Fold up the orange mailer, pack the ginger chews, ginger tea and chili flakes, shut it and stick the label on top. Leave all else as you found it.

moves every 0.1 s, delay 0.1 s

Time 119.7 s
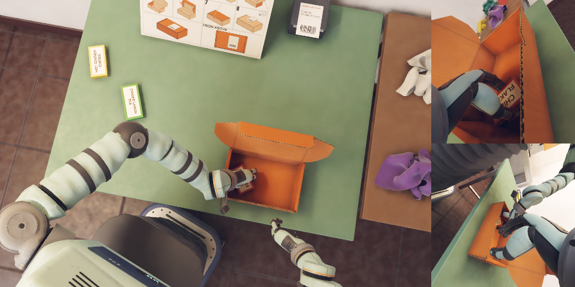C579 R550811244523589539413500550034t513516604i518562606m504563605e574715173 L520843281500600500410500456047t513492605i518432605m503432605e446752295

Lt502474495i499516497m500510498
hold
Li500517497
Lm501510498
L499498500500501500500
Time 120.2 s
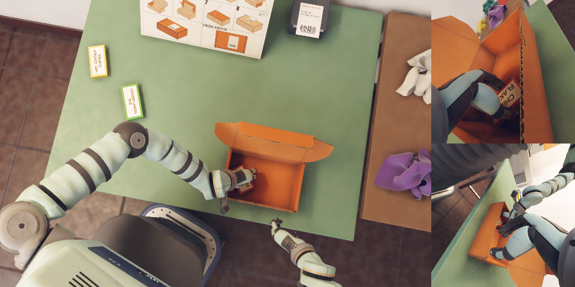C579 R550811244523589539413500550034t513516604i518562606m504563605e574715173 L520843281500600500410500456046t513491605i517432605m503432605e446752295

L501495500500506500500
L502493500500511500500
L502494500500513500500
L501496500500514500500e505489500
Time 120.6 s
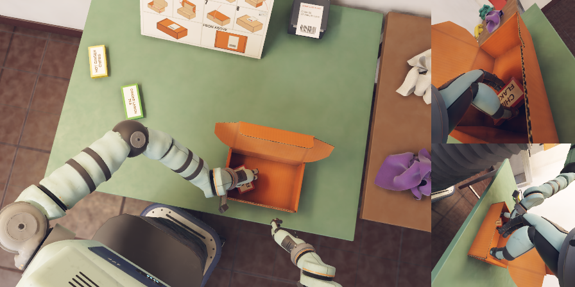C579 R550811244523589539413500550034t513516604i518562606m504563605e574715173 L521841281500600501407500464046t513491605i518432605m504432605e446750296

L502497500500515500500e507489499
L502497500499516500500
L502498500499516500500
L503498500500515500500
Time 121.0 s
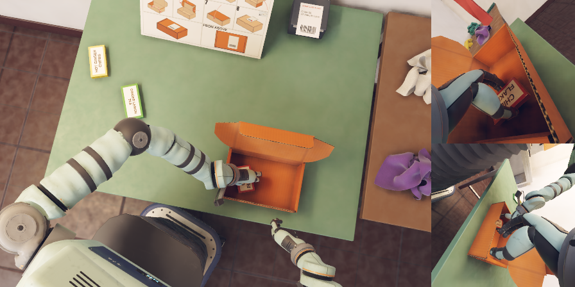C579 R550811244523589539413500550034t513516604i518562606m504563605e574715173 L522841282500600500401500486046t513491605i518432605m504432605e448746296

L502500500500515500500
L502500500500514500500
L501502499500513500500
L500503500500511500500t501483498i499511499m500507499
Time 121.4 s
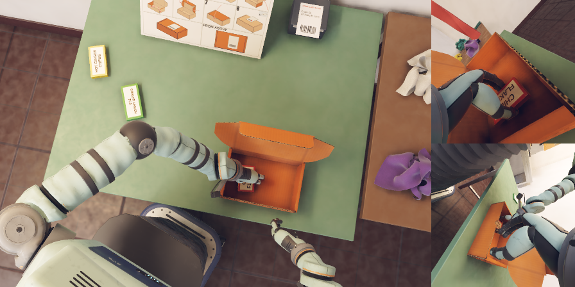C579 R550811244523589539413500550034t513516604i518562606m504563605e574715173 L524841282500600500400500509046t513491605i518432605m504432605e453743293

Lt500496500i500503500m500502500
Lt500501500i500499500m500499500
Lt500501500i500499500m500498500
Lt500501500i500498500m500498500
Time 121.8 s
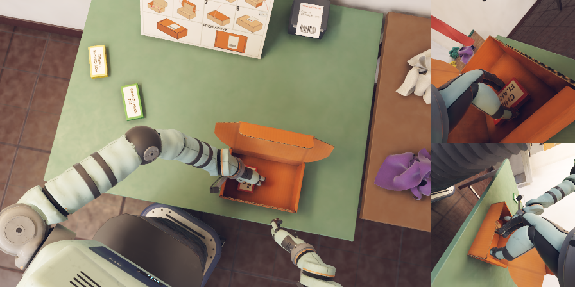C579 R550811244523589539413500550034t513516604i518562606m504563605e574715173 L524843282500600500402500519049t513493605i518431605m503431605e455743290

Lt500502500i500497500m500497500
Lt500506500i500493500m500494500
Lt500506500i500493500m500493500
Lt500504500
hold
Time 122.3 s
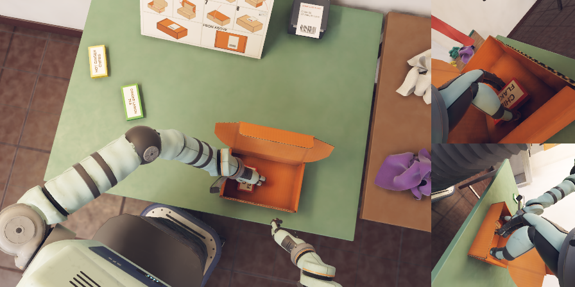C579 R550811244523589539413500550034t513516604i518562606m504563605e574715173 L524843282500600500402500519061t513498605i518424606m503425605e455743290

hold
hold
L498476499t500499500
L498453500
L497444500
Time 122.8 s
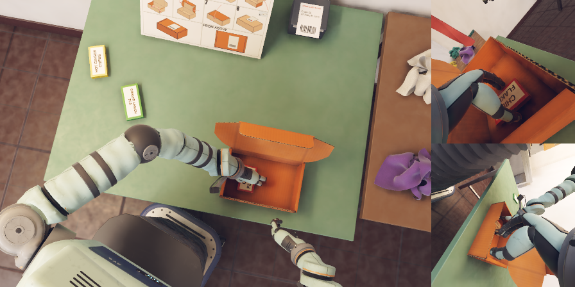C579 R550811244523589539413500550034t513516604i518562606m504563605e574715173 L524839282500600500402500519064t513500605i518423605m503422605e454739292

L492446500500499500500t500503500i500496500m500496500
L476458503499497500500t500506500i500494500m500494500
L461471506499496500500
L450484509499496500500e457490532
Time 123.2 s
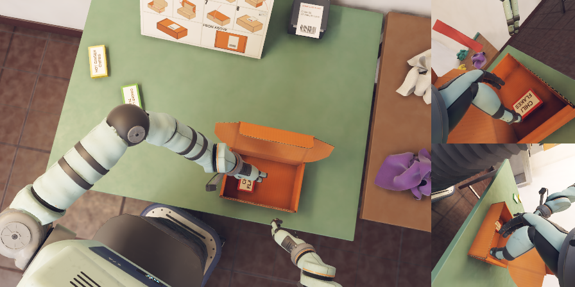C579 R550811243522589539413500550034t513516604i518562606m504563605e574715173 L520817283500600501401500516070t513502605i518419605m503419606e449720299

L445494510499496500500
L444499510499496501500
L445499509500496501500
L445499509500496501500
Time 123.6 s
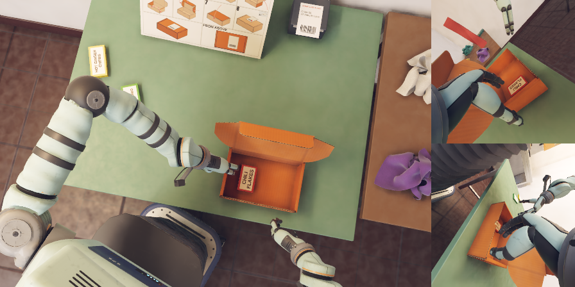C579 R549811244523589539413500550034t513516604i518562606m504563605e574715173 L498814287501600500400501510076t513505605i518417605m503417605e427719313

L445499510500496501500
L444499510500496500500
L444499510499496500500e446499503
L444500510499495501500
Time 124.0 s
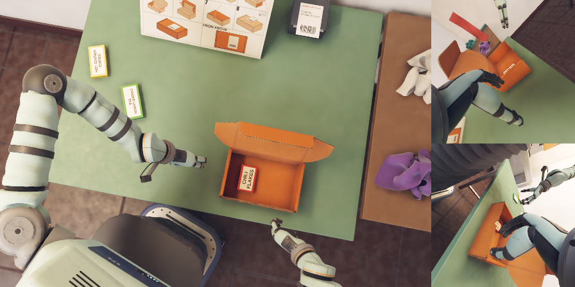C579 R550811244522589539413500550034t513516604i518562606m504563605e574715172 L474813291501600501400501504076t513505605i518417605m503417605e402721318

L444500510500495501500
L446500513500496501500
L450499520500496501500
L461499532500496500500
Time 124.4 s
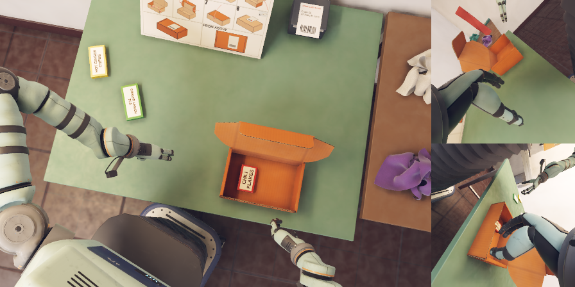C579 R549811244523589539413500550034t513516604i518562606m504563605e574715173 L450814295500600500400500497076t513505605i518417605m503417605e377719315

L473499544500496500500
L481499550500496501500
R500499500 L486499552500496501500
L488499552500495500500
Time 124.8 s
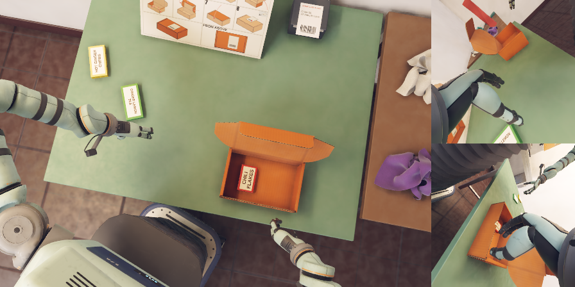C579 R549811244523589539413500550034t513516604i518562606m504563605e574715173 L436814313500600500400500491076t513505605i518417605m503417605e367714310

L487499552500495500500
L486500552500495501500
L487503550501496501500
L490517541501496500500
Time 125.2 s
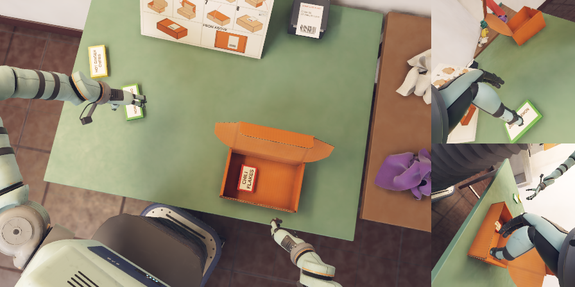C579 R549811244523589539413500550034t513516604i518562606m504563605e574715173 L430814336500600499401500484076t513505605i518417605m503417605e371712312

L493530529501496500500
L496523515501497500500
hold
hold
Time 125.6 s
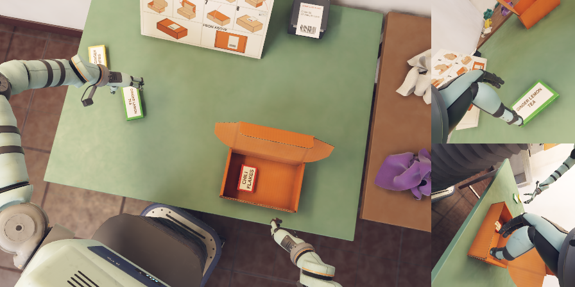C579 R549811244523589539413500550034t513516604i518562606m504563605e574715173 L427823350500600499402500479076t513505605i518417605m503417605e375721315

hold
hold
hold
hold
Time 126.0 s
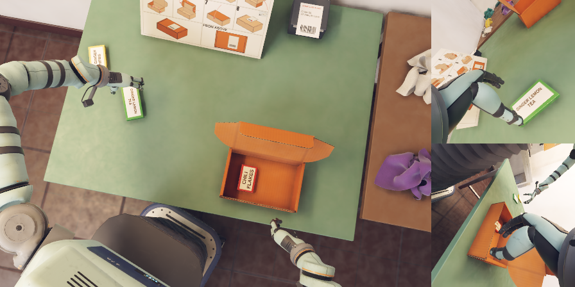C579 R549811244523589539413500550034t513516604i518562606m504563605e574715173 L427823350500600500402500479076t513505605i518417605m503417605e375721315

hold
L500499499
hold
hold
L500512492500499500500
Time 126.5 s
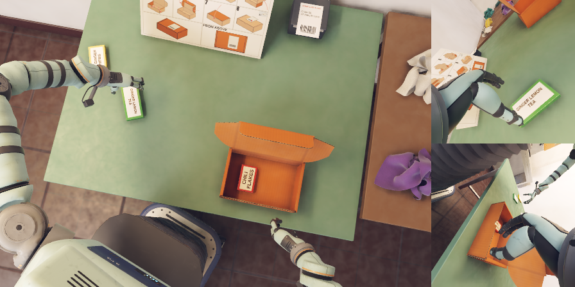C579 R549811244523589539413500550034t513516604i518562606m504563605e574715173 L427823350500600500402500479076t513505605i518417605m503417605e375722315

L500525487500498500500
L500531489500498500500
L500532494500498500500
L500529497
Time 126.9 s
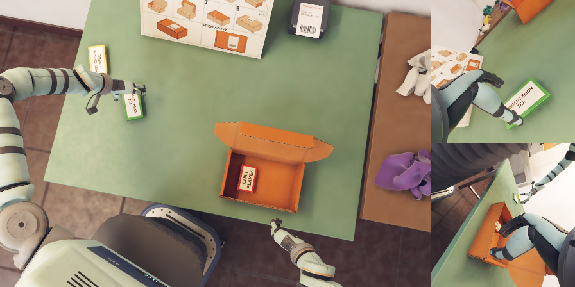C579 R549811244523589539413500550034t513516604i518562606m504563605e574715173 L428833346500600500403500476076t513505605i518417605m503417605e374730314

L499523498
L499513498
hold
hold
